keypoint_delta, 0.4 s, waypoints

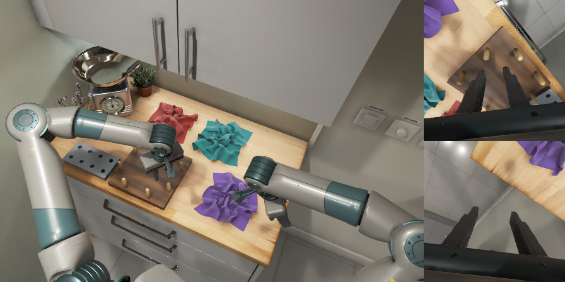R 272 869 405, 44 90 4, -5 -2 100, 63. L -116 958 577, -8 99 15, -86 0 -51, 35. Base. Camera 1092, 5 79 61, 100 -6 0

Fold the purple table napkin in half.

R486544521442514491488512472 L573502473510503477505503485 B500500500
